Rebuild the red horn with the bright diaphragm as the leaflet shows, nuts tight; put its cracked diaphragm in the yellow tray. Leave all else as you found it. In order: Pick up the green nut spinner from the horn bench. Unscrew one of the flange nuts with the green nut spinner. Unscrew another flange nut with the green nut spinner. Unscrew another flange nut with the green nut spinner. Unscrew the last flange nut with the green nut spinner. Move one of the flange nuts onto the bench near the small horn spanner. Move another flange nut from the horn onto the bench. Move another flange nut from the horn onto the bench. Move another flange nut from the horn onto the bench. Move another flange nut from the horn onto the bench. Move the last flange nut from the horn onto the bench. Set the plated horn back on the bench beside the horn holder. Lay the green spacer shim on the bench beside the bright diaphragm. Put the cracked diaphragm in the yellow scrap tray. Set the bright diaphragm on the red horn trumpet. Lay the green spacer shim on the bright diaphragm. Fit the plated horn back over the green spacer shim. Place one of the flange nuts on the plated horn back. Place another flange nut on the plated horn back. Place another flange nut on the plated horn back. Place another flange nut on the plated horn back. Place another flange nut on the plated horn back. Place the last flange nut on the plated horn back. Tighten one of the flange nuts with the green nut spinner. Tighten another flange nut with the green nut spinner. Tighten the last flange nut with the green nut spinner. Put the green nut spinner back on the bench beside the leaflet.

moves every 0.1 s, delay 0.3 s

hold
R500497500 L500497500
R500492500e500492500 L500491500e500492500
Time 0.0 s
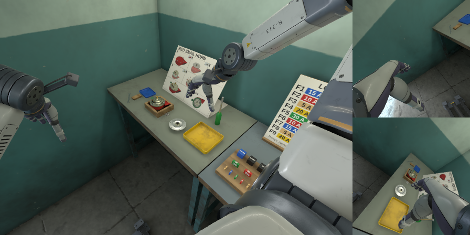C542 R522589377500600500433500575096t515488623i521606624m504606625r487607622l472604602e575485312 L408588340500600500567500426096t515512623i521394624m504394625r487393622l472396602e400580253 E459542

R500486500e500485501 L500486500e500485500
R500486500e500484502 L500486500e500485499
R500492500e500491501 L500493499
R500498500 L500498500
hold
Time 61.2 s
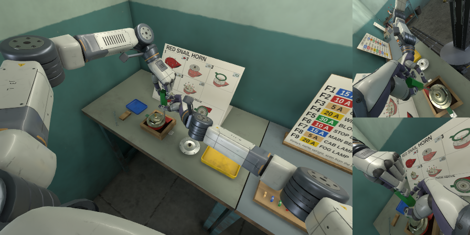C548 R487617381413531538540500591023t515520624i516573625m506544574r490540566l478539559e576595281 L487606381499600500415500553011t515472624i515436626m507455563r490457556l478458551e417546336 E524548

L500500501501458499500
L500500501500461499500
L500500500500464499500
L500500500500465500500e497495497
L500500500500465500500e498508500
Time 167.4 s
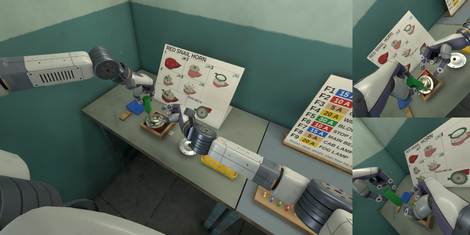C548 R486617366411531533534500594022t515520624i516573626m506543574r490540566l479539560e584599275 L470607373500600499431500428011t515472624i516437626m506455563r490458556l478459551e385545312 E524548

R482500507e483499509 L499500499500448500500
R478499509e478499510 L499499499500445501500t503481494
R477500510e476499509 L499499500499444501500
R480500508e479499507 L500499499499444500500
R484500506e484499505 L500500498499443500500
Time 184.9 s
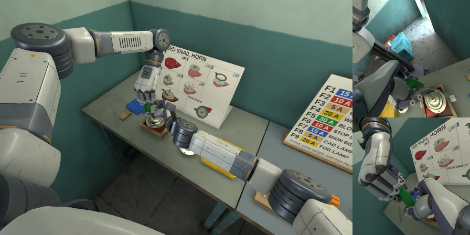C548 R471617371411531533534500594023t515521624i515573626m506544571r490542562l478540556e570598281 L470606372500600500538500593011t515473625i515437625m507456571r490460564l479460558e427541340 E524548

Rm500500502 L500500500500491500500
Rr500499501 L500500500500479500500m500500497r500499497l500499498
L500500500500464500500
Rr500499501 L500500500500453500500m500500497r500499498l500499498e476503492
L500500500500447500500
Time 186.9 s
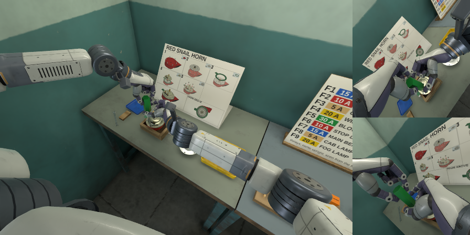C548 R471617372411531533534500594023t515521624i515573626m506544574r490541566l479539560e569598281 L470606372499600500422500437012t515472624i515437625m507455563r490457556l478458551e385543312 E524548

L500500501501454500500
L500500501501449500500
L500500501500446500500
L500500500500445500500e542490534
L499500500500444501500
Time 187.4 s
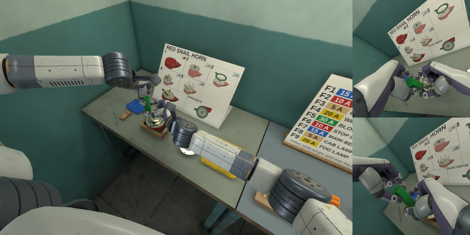C548 R471617372411531533534500594023t515521624i515573626m506544574r490541566l479539560e569598281 L470606372500600500485500401012t515472624i515437625m507455563r490457556l478458551e388543316 E524548

R500500501 L499500500500444501500e546494529
L500500499499444501500
L500500499499445501500e542495520
L500500499499444500500e541482515
L500500499499444500500e539477511
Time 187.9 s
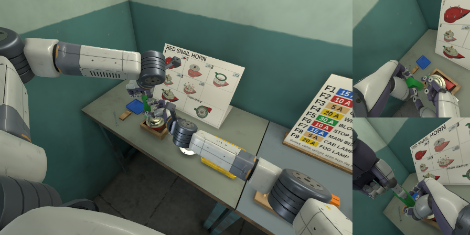C548 R471617372411531533534500594023t515521624i515573626m506544574r490541566l479539560e569598281 L470606372501600501567500426012t515472624i515437625m507455563r490457556l478458551e408540331 E524548

L501500499499454500500e529484507
L501500500499475501500
hold
L499500500500499500500
hold
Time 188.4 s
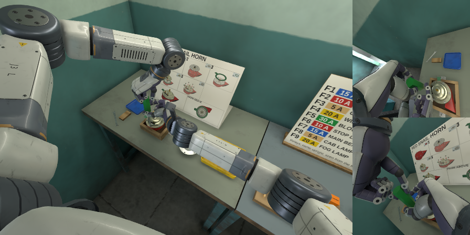C548 R471617372411531533534500594023t515521624i515573626m506544574r490541566l479539560e569598281 L470606372500600500599500515012t515472624i515437625m507455563r490457556l478458551e426533339 E524548

hold
Rt500505500i500494500 Lt502489497i501510497
Lt501496499i501504499
Rt500505500i500494500 Lt500501500i500499500
Rt500504500i500494500 Lt500503500i500497500
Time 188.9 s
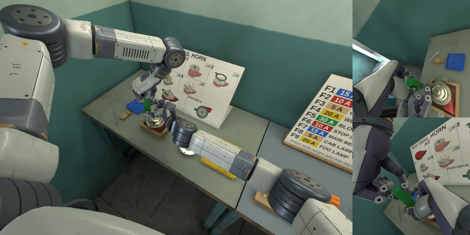C548 R471617372411531533534500594022t515521624i515573626m506544574r490541566l479539560e569598281 L470606372500600500599500517012t515472624i515437625m507455563r490457556l478458551e428533339 E524548

Rt500504500i500494500 Lt500505500i500496500
Rt500499500i500494500 Lt500508500i500490500m500501504r500501502l500501501
Rt500503499i500495498 Lt500505500i500493500m500502507r500502506l501502505
Rt501508498i501492497m500500498r500500499l500501498 Lm499502508r500502504l500501504
Rt502515496i502489496m500500497r500500497l501500497 Lm499500506r500503504l500501503
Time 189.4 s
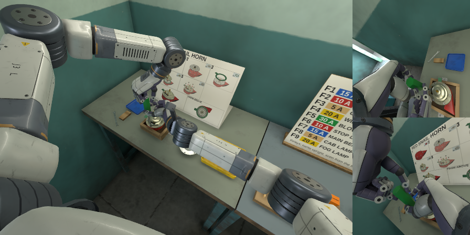C548 R471617372411531533534500594013t515526625i515565626m506544574r490541566l479539560e569598281 L470606372500600500599500517018t515477624i515432626m507455563r490457556l478458551e428533339 E524548

Rl501500497 Lm499500504r500501505l501502503
Ri502489497m500500497r500500497l501500497 Ll501501503
Rt501513497m500500497r500500497
Rm500500497l500500498 L500500500500501500500r500500502l500500502
Ri502488496m500500497r500500497l500500498 L500500500500509500500r500500501
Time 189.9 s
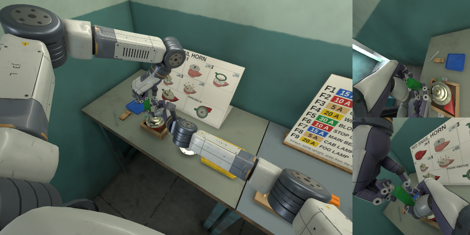C548 R471617372411531533534500594011t515527624i515563625m506544571r490540563l479539557e569598281 L470606372500600500599500517024t515481624i515426626m506457573r490460563l479461557e428533339 E524548

L500500500500519500500l500500501
R500500499m500500497r500501497l500501498 L500500500500534500500
L500500500500547500500e479491491
Rm500500497r500501498l500501498 L500499500500554500500
R501500499 L500499500500555500500
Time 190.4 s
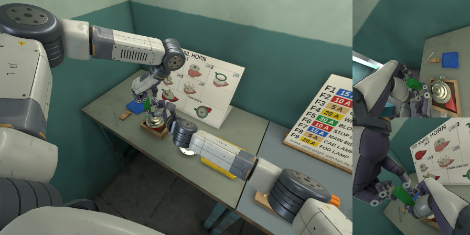C548 R471617372411531533534500594011t515527624i516563625m507544567r490540559l479539553e569598281 L470606372500600500600500499024t515481624i515426626m506457574r490460566l478461559e427533338 E524548

L501501499500554500500
R500500500m500501499r500501499l500501499 L501500500500554499500e453513476
L501500500500555499500
L500500500500555500500e452523468
L500500499500554500500
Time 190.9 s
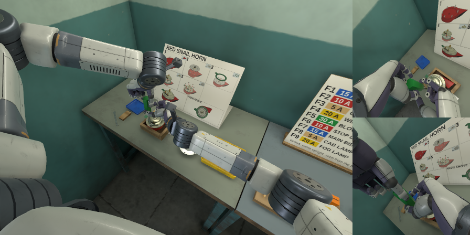C548 R472617371411531533534500594011t515527624i516563625m507544563r490541557l478541551e570598281 L471607372500600500557500418024t515481624i515426626m506457574r490460566l478461559e411531332 E524548

L500500500500553500500
L500500501500548499500
L500500501500543499500
L499500501499539499500
L499500501499538499500
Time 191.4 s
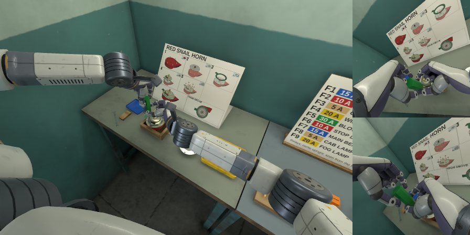C547 R472617371411531533534500594012t515527624i516563625m507545563r490542556l478541551e570598281 L471606372499600500465499406024t515481624i515426626m506457574r490460566l478461559e389540316 E524548

L500500501500537499500
L500500500500537500500
L500500500500539500500
L500500500500541499500
L501500500500545499500e520499521
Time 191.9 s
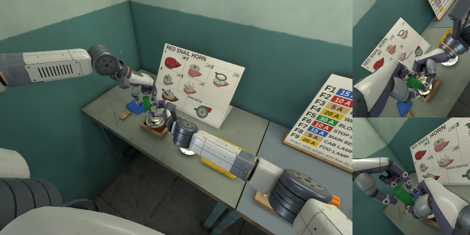C548 R472617371411531533534500594012t515527624i516563625m507545563r490542556l478541551e570598281 L471606372500600500413499450024t515481624i515426626m506457574r490460566l478461559e385543312 E524548

L501500499500550500500
L501500499500554500500
L501501500500555500500e540499531
L500500500500556500500
L500499500500556500500e545496527
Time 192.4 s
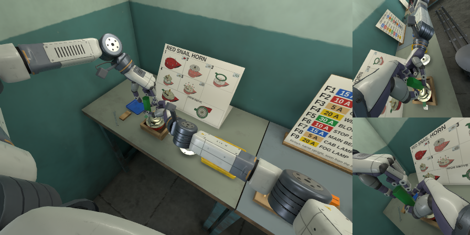C548 R472617371411531533534500594012t515527624i516563625m507545563r490542556l478541551e570598281 L471606372500600500404500526024t515481624i515426626m506457574r490460566l478461559e394543321 E524548

L499500500500555501500
Rt502513497i501488497r499501500 L499500500500555501500
L499501500500555501500e536498514
L499501500501556501500
L499500501501546501500e523492507
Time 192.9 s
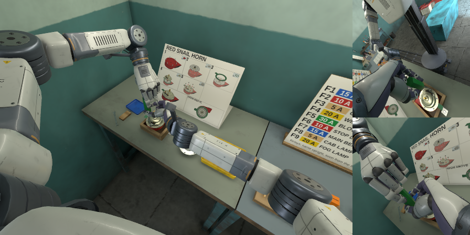C548 R472617371411531533534500594012t515527624i516563625m507545563r490542556l478541551e570598281 L471606372501600500468500595024t515481624i515426626m506457574r490460566l478461559e414543335 E524548

L499500500500525502500
hold
hold
L499500501501500500500
hold
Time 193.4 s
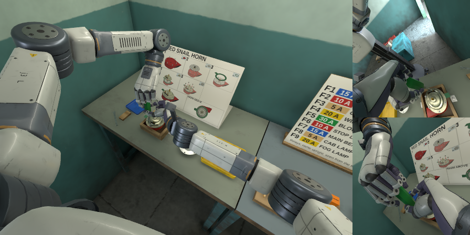C547 R472617372411531533534500594012t515528624i515564626m507545563r489543556l478541551e569598281 L470606371500600499538501593024t515481624i515426626m506457574r490460566l478461559e427541340 E524548

Rt501510498i501490497 Lt500495500i500505500
Rt501504499i501496499
Rt500499500i500501500 Lt500495500i500505500
Rt500497500i500503500 Lt500496500i500506500
Rt500495500i500505500 Lt500496500
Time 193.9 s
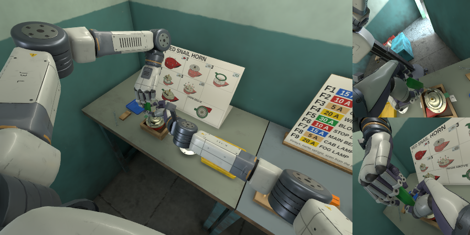C547 R472617371411531533534500594012t515527624i515564626m507545563r489543556l478541551e570598281 L470606372500600500538500592021t515478624i516428626m506457574r490460566l478461559e427541340 E524548

Rt500492500i500509500m500500503r500500503l500499501 Lt500496500i500506500
Rt500496500i500507500m500499506r500499504l501498505 Lt500496500i500506500
Ri500503500r500498507l501499504 Lt500497499i500505498
Rt500501500m500500506r500499504l501499506 Lt501492498i501509497m500499498r500499498l501499498
Rm500500505r500501503 Lt501487496i502512495m501500497r500500497
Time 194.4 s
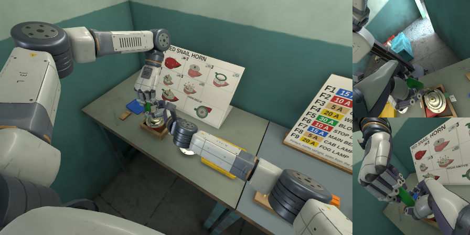C548 R472617371411531533534500594023t515521624i515572626m507545565r490543558l478541551e570598281 L470606372500600500538500593012t515473625i516435626m506457574r490460566l478461559e427541340 E524548

Rm500499505r500500502l500499504 Li502511497r500500497l501499497
Rl500500502 Lt501486497i502512497m500500497r500500497
Lt501487497i501512497m500500497r500500497l500500498
Rr500499501 Li501513496m500500497r500500497l500500498
L500500500500499500500
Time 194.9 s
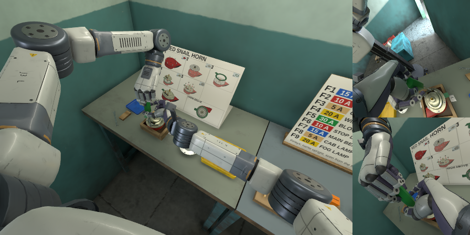C548 R472617371411531533534500594022t515521624i515573626m507544573r490542564l478539559e570598281 L470606372500600500538500593011t515472624i516436625m507457571r490460563l479460557e427541340 E524548

Rr500499501 L500500500500491500500m500500497r500500497l500499498
Rr500500501 L500500500500481500500
L500500500500466500500m500500497r500499498l500499498
L501500500500453499500e476503492
L500500500500447499500m500499498r500499499l500499498
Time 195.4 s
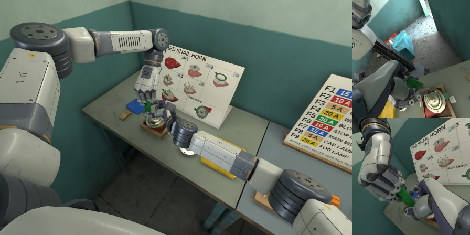C548 R472617371411531533534500594022t515521624i515573626m507543574r490540565l478539559e570598281 L470606372500600500530500595011t515472624i515436625m507457566r490460559l479460554e427541340 E524548

L500500500500446500500
L500500500500444500500m500499499r499499499e457502479
L500500500500444499500
L500500500501445499500e456497471
L500500501501445499500r500499499
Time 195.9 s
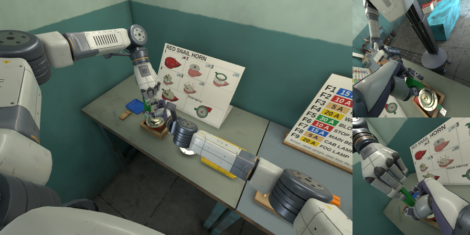C548 R472617371411531533534500594022t515521624i515573626m507543574r490541566l478539559e570598281 L471606372499600500448500586011t515472624i515436625m507456563r490459557l478458551e414543335 E524548

L500500501500446499500
L500500500500449499500
L501500500501454499500
L501500500501458500500e484496482
L500500500500461500500
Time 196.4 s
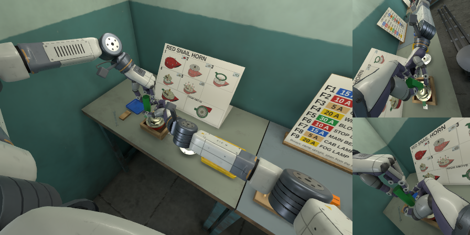C548 R472617371411531533534500594022t515521624i515573626m507543574r490541566l478539559e570598281 L471606372499600499400499506011t515472624i515436625m507455563r490458556l478458551e393543321 E524548

R500500501 L500500500500462500500
L500500500500462500500e494507495
L500500500500461500500
L499500501500459500500
L500500502501458500500
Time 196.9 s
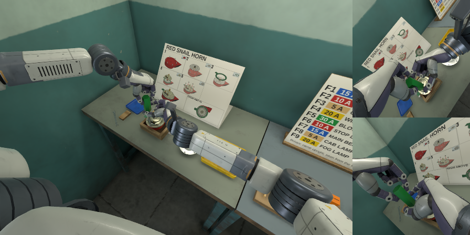C548 R472616372411531533534500594022t515521624i515573626m507543574r490541566l478539559e570598281 L471606372499600500421499438011t515472624i515436625m507455563r490457556l478458551e385542312 E524548

L500500502501454500500
L500500501500449500500e527491527
L499500501500446500500
L499500500500445501500e541487533
L499500500500445501500
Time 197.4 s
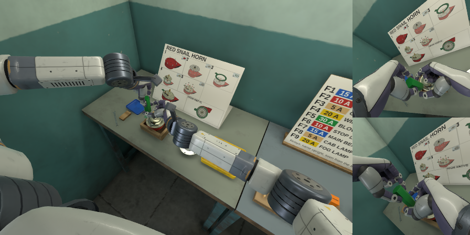C547 R471617372411531533534500594022t515521624i515573626m507543574r490541566l478539559e569598281 L470607372500600500486500401011t515472624i515436625m507455563r490457556l478458551e389544316 E524548

L499499500500444501500
L500500500500444501500e544500525
L500500499499445501500e542494520
L500500499499445500500e540485515
L500500499499444500500e537482511
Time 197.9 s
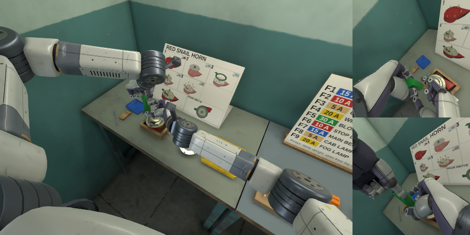C548 R471617372411531533534500594022t515521624i515573626m507543574r490541566l478539559e569598281 L470606372501600501574500433011t515472624i515436625m507455563r490457556l478458551e408540331 E524548

L500499499499454501500e530483507
L500499500500475501500
L500500500500492500500
hold
hold
